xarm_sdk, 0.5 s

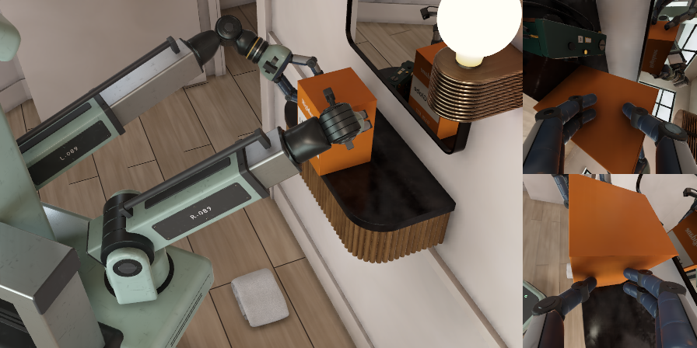R 436 -488 1211, 69 17 -70, 54 -77 35, 36, tips 0 -27 146, 12 27 146, -12 26 146. L 564 -377 1205, 4 -88 -47, 22 -45 87, 35, tips 0 26 145, 12 -26 147, -12 -27 147. Camera -592 -784 2146, 64 31 -71, 40 -91 -4
right.set_servo_cartesian([436.2, -487.8, 1210.8, 153.3, -38.5, 52.5])
right.set_gripper_position(245)
right.move_thumb(0.0, -27.0, 145.6)
right.move_index(11.5, 26.8, 146.2)
right.move_middle(-11.5, 26.3, 146.3)
left.set_servo_cartesian([563.9, -377.2, 1204.8, 118.3, 9.9, 8.0])
left.set_gripper_position(239)
left.move_thumb(0.0, 26.3, 145.3)
left.move_index(11.5, -25.9, 146.7)
left.move_middle(-11.5, -26.7, 146.6)

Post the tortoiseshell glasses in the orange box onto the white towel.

right.set_servo_cartesian([430.3, -438.9, 1259.5, 153.0, -38.9, 56.1])
right.set_gripper_position(239)
right.move_thumb(0.0, -27.2, 144.7)
right.move_index(11.5, 24.9, 147.3)
right.move_middle(-11.5, 26.4, 146.3)
left.set_servo_cartesian([543.6, -328.7, 1253.7, 118.4, 9.9, 10.7])
left.set_gripper_position(247)
left.move_thumb(0.0, 28.9, 145.5)
left.move_index(11.5, -26.2, 146.5)
left.move_middle(-11.5, -24.9, 146.7)
